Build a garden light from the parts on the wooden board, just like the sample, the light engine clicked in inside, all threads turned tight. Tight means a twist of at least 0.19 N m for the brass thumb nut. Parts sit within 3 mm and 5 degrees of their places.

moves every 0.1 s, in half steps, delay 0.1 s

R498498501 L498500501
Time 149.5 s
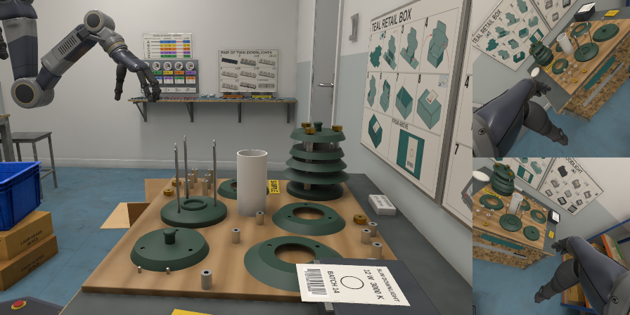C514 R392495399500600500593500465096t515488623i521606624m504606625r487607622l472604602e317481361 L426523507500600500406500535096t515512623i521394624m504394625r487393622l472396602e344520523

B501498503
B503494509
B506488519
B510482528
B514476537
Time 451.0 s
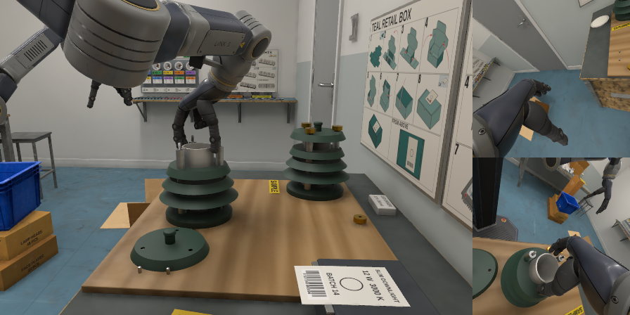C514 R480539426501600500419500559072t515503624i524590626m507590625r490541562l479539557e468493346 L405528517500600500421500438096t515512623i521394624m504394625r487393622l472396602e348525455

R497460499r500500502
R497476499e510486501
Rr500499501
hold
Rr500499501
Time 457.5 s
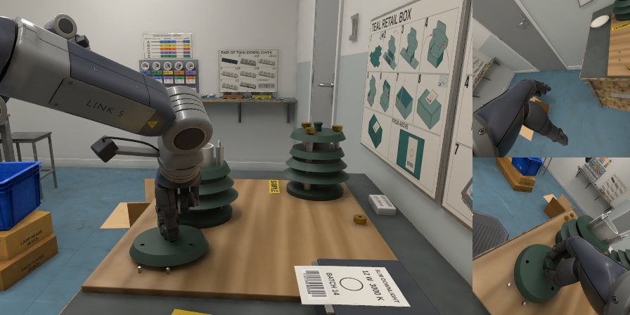C514 R472568388500600500474500597007t514534624i525557626m506554624r490540561l479540555e434492310 L405528517500600500421500438096t515512623i521394624m504394625r487393622l472396602e349525455

R498404501e508456476
R498398504t504527489i495483493r500501497l500501498e510454479
R498398508500498500500
R502400518500494500500
R507406532500490500500i497481492m500489495r500501498l500501498
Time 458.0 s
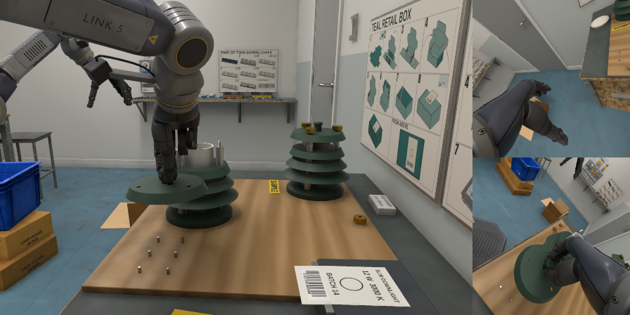C514 R472542389500600500473500596007t515534624i523559626m506554624r490541558l478541553e436480304 L405528517500600500421500438096t515512623i521394624m504394625r487393622l472396602e349525455

R510416551500484500500e572464522
R514428568501480502500e589468540
R517446580501476502500r499502499e597476560
R521462589500472500500
R521474594500470500500
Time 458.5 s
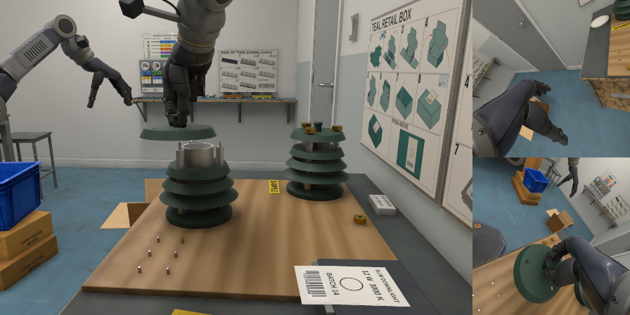C514 R476523406500600500455500590007t515534624i526558626m507554625r490542556l478542551e456472312 L405528517500600500421500438096t515512623i521394624m504394625r487393622l472396602e349525455

R519490590500472500500
R514522572502478499500
R509548549502484499500e528516556
R503550522
R499536506
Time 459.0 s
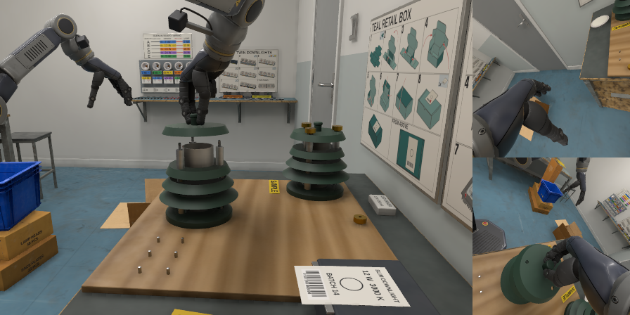C514 R481528426499600500437500578007t515534624i526558626m507554625r490543556l478542551e473473335 L405528518500600500421500438096t515512623i521394624m504394625r487393622l472396602e348525455

R496520498
hold
R499500498
hold
hold
Rt504527489i494481492
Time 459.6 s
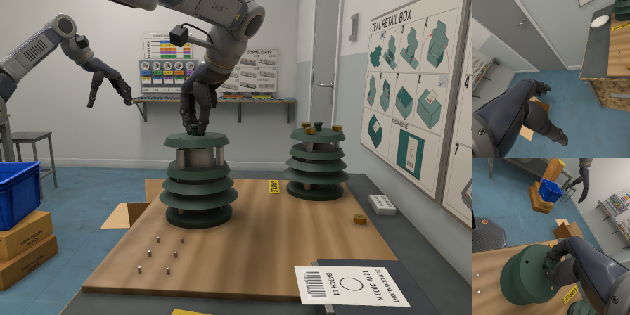C514 R481532426500600500438500578007t515534624i526558626m507554625r490543556l478542551e473475336 L405528517500600500421500438096t515512623i521394624m504394625r487393622l472396602e348525455

hold
hold
R498496501500506500500
R499494503500510500500
R499494503500512500500
R498494501499512498500
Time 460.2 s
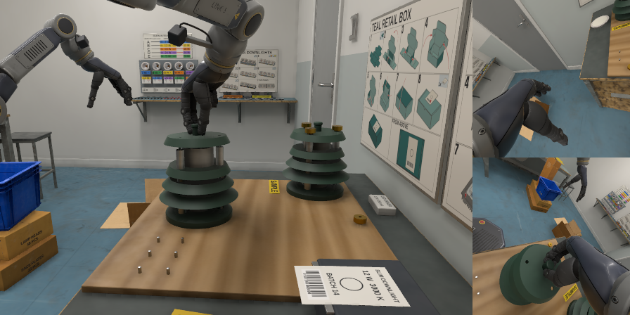C514 R481531426499600500441499581007t515534624i526557626m507554625r490543556l478542551e473475335 L405528517500600500421500438096t515512623i521394624m504394625r487393622l472396602e348525455

hold
R498498501500502500500
Rt505527489i494480491
R497498499
hold
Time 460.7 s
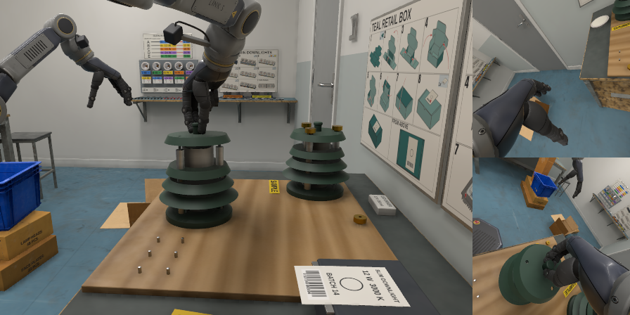C514 R481531426500600500445500584007t515534624i527557626m507554625r490543556l478542551e472475334 L405528517500600500421500438096t515512623i521394624m504394625r487393622l472396602e348525455

hold
R497500499t505527489i491480490m499493496
R497504499
R497506499m499495497
R497504499t501526489i497477490m500499499
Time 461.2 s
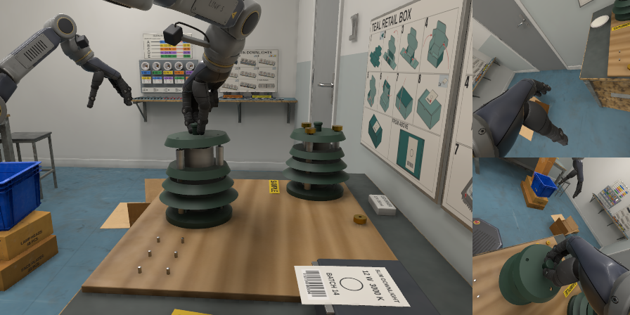C514 R481531426500600500445500584005t519534624i523560626m506549622r490543556l478542551e472476334 L405528517500600500421500438096t515512623i521394624m504394625r487393622l472396602e348525455

R497504499
R497506499t498526489i500477490m500502500
R497508499t496525489i504480492m500503501
R497510499
R497512499t494525490i504479492m501501501
